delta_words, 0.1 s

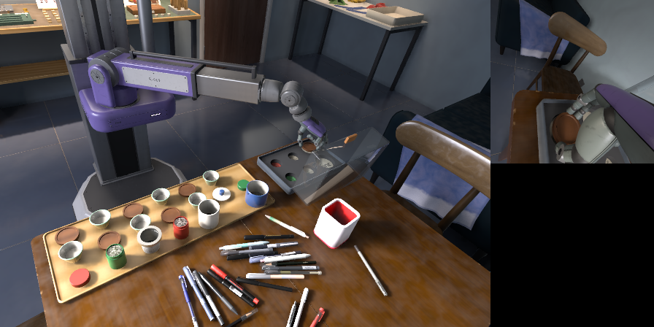R 310 645 902, 0 100 0, 100 0 -10, 47, tips 15 15 122, 24 77 123, 6 77 123, -8 29 64, -17 31 57. Base. Camera 682, 7 64 76, 99 -10 0

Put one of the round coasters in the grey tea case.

R down 3 away 1 close 15t501514497i499491499m500492498r500500499l500500501 B500500500
